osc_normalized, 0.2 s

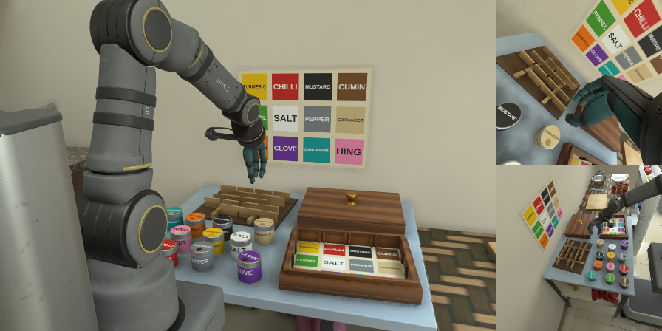R 507 -60 160, 2 0 -100, 100 -5 2, 27, tips 13 19 105, 18 59 106, 3 59 105. Base. Camera -365 -323 478, 91 29 -30, 29 -95 -3

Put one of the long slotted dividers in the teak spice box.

[0.195, 0.001, -0.198, 0.002, -0.010, -0.024, 0.60, 0.000, 0.014, 0.000, 0.000, 0.000, 0.000, 0.000, 0.000, 0.000, 0.000, 0.000, 0.000]
